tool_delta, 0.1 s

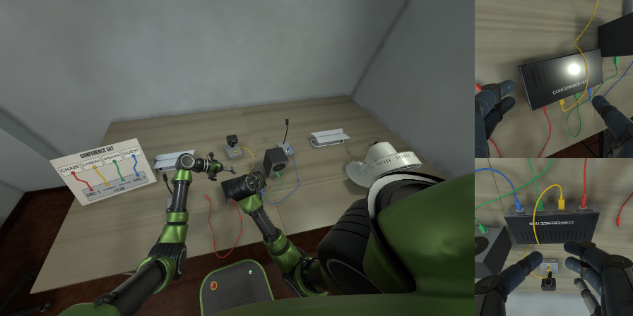R 59 679 379, -10 90 42, -93 6 -36, 26, tips 0 -22 145, 12 21 147, -12 21 147. L -70 705 454, 37 90 23, 92 -39 3, 96, tips 0 57 145, 12 -55 147, -12 -56 147. Base. Camera 1662, 0 78 63, 100 0 0

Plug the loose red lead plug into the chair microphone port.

R502478499502498500501t500500500i500500500m500500500 L497477518517511541479t500488500i500512499m500511500 B500500500
